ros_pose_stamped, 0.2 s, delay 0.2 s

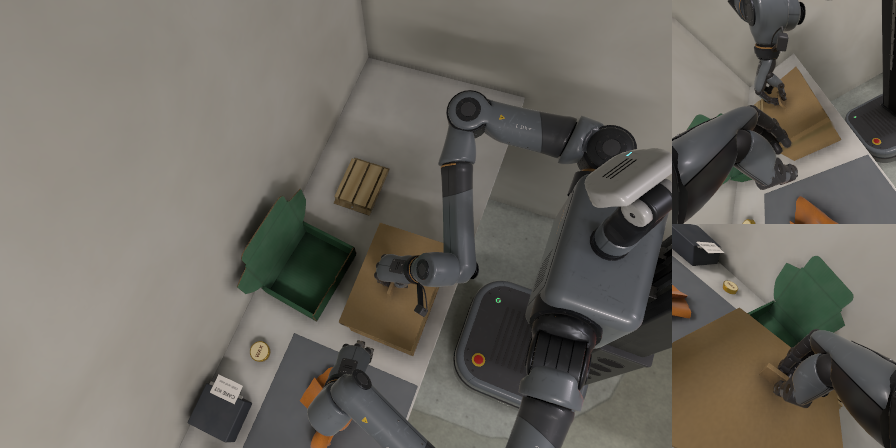R 437 133 178, -1 -3 -100, 100 2 -1, 3, tips 17 36 123, 24 55 125, 6 55 124, -13 42 56. L 420 362 243, 0 -1 -100, -17 99 -1, 26, tips 16 -25 124, 25 -68 125, 6 -68 125, -13 -40 67. Base. Camera 255 445 1468, 27 -29 -92, -91 -39 -14
right_pose: {position: {x: 0.4374, y: 0.1334, z: 0.1780}, orientation: {x: 0.701, y: 0.713, z: -0.015, w: 0.010}}
right_gripper: {position: 0.0026}
right_thumb: {thumb_x: 0.0168, thumb_y: 0.0359, thumb_z: 0.1231}
right_index: {index_x: 0.0242, index_y: 0.0552, index_z: 0.1246}
right_middle: {middle_x: 0.0056, middle_y: 0.0549, middle_z: 0.1244}
right_ring: {ring_x: -0.0135, ring_y: 0.0421, ring_z: 0.0563}
left_pose: {position: {x: 0.4204, y: 0.3617, z: 0.2429}, orientation: {x: 0.085, y: -0.996, z: 0.003, w: 0.001}}
left_gripper: {position: 0.0264}
left_thumb: {thumb_x: 0.0163, thumb_y: -0.0251, thumb_z: 0.1240}
left_index: {index_x: 0.0254, index_y: -0.0681, index_z: 0.1246}
left_middle: {middle_x: 0.0056, middle_y: -0.0679, middle_z: 0.1246}
left_ring: {ring_x: -0.0131, ring_y: -0.0402, ring_z: 0.0666}
base: {forward: 0.0000, left: 0.0000, turn_left: 0.000}

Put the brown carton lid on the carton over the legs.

right_pose: {position: {x: 0.4324, y: 0.1278, z: 0.1669}, orientation: {x: 0.701, y: 0.713, z: -0.014, w: 0.010}}
right_gripper: {position: 0.0000}
right_thumb: {thumb_x: 0.0188, thumb_y: 0.0534, thumb_z: 0.1170}
right_index: {index_x: 0.0232, index_y: 0.0453, index_z: 0.1206}
right_middle: {middle_x: 0.0056, middle_y: 0.0462, middle_z: 0.1203}
right_ring: {ring_x: -0.0134, ring_y: 0.0421, ring_z: 0.0562}
left_pose: {position: {x: 0.4203, y: 0.3616, z: 0.2434}, orientation: {x: 0.085, y: -0.996, z: 0.003, w: 0.000}}
left_thumb: {thumb_x: 0.0165, thumb_y: -0.0252, thumb_z: 0.1240}
left_index: {index_x: 0.0253, index_y: -0.0682, index_z: 0.1245}
left_middle: {middle_x: 0.0056, middle_y: -0.0680, middle_z: 0.1246}
left_ring: {ring_x: -0.0132, ring_y: -0.0402, ring_z: 0.0667}
